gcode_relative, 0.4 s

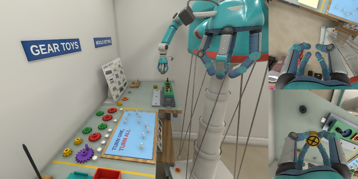R 189 -496 163, 0 0 -100, 61 80 0, 32, tips 0 -23 123, 23 0 123, 0 23 123, -23 0 122. L 314 414 398, 1 0 -100, 72 -70 0, 21, tips 0 18 123, 18 0 123, 0 -17 123, -17 0 123. Base. Camera 510 667 477, -3 -93 -37, -100 6 -7

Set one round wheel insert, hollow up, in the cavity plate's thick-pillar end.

T1 G91 G1 X-2.6 Y93.0 Z6.1 A0.1 B0.3 C-13.9 S17.3
T2 G91 G1 X0.0 Y0.0 Z0.0 A0.0 B0.0 C0.0 S21.6
